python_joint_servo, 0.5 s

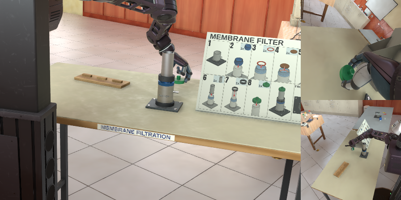R joints 74 42 -110 63 54 -70 118, 555 -389 861, 0 0 -100, 20 -98 0, 45, tips 13 11 105, 20 68 105, 5 69 106, -9 34 51, -18 34 46. Torso joints 743. Base. Camera -1140 -601 1342, 93 18 -32, 20 -98 5
arm.servo_j([1.299, 0.734, -1.923, 1.092, 0.949, -1.226, 2.065])
arm.gripper.move(0.045)
arm.move_thumb(0.013, 0.011, 0.105)
arm.move_index(0.020, 0.068, 0.105)
arm.move_middle(0.005, 0.069, 0.106)
arm.move_ring(-0.009, 0.034, 0.051)
arm.move_little(-0.018, 0.034, 0.046)
torso.move(0.743)
base.move(0.000, 0.000, 0.000)

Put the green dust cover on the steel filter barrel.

arm.servo_j([1.561, 1.029, -1.965, 1.597, 0.875, -1.286, 1.859])
arm.gripper.move(0.030)
arm.move_thumb(0.013, 0.016, 0.104)
arm.move_index(0.020, 0.067, 0.105)
arm.move_middle(0.005, 0.066, 0.105)
arm.move_ring(-0.009, 0.035, 0.051)
